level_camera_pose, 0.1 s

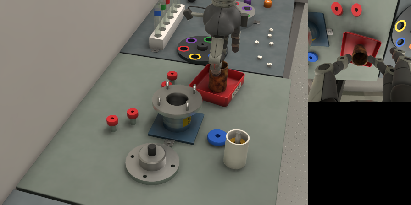R 165 619 990, 0 100 0, 31 0 95, 45, tips 0 -35 176, 30 95 176, 0 34 178, -30 98 175. Camera 711, -1 61 79, 100 2 0
R541655498500600500531500595045t500500500i500500500m500500500r500500500

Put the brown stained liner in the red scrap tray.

R541655498500600500531500595051t500496500i500501500m500503500
